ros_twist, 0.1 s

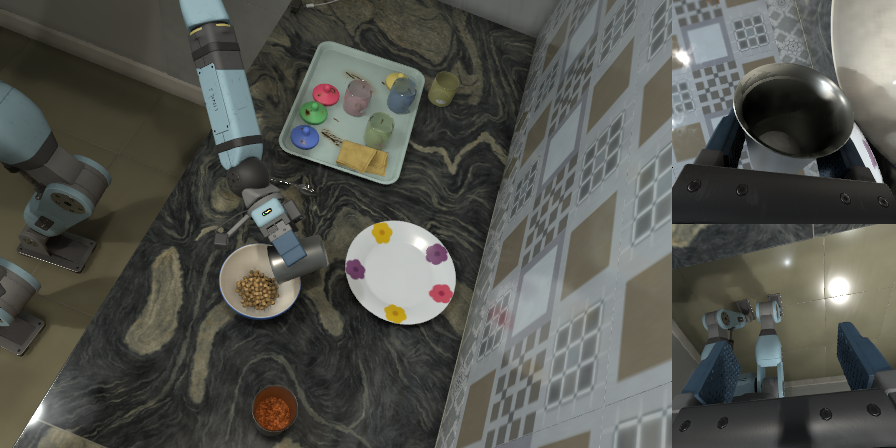R 492 -326 346, 0 0 -100, 0 -100 0, 94. L 846 -28 134, 80 -58 -15, 11 39 -91, 65. Camera 919 -474 1046, -3 51 -86, 93 33 16

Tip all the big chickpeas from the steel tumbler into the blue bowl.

right_twist: {linear: {x: 0.000, y: 0.000, z: 0.000}, angular: {x: 0.00, y: 0.00, z: 0.00}}
right_gripper: {position: 0.094}
left_twist: {linear: {x: 0.030, y: 0.014, z: 0.005}, angular: {x: -0.45, y: 0.65, z: 0.00}}
left_gripper: {position: 0.055}
